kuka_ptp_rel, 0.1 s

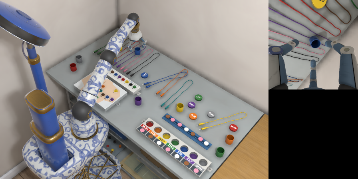R joints -15 57 0 25 0 85 16, 709 177 90, 21 6 -98, 98 -2 21, 81, tips 0 -53 147, 40 23 146, -40 23 146. Torso joints 345. Base. Camera -610 -967 1487, 52 45 -73, 67 -74 2

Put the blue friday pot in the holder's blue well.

PTP_REL {A1 0.00, A2 -0.05, A3 0.00, A4 0.22, A5 0.00, A6 -0.17, A7 0.00}
GRIP(79.9)
SET_thumb({thumb_x 0.0, thumb_y 2.5, thumb_z 0.0})
SET_index({index_x -1.1, index_y -0.9, index_z 0.3})
SET_middle({middle_x 1.1, middle_y -0.9, middle_z 0.3})
